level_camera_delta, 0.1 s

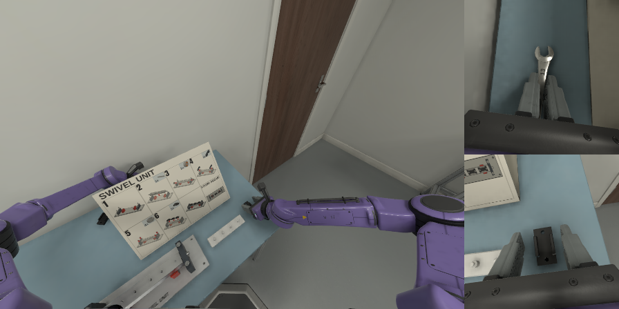R 80 646 333, -43 73 54, 78 0 62, 54. L -387 672 437, 52 80 31, 52 -1 -86, 13. Base. Camera 1553, 0 71 71, 100 0 0

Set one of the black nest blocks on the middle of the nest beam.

R499524502500500500500 L500500500500500500487 B500500500
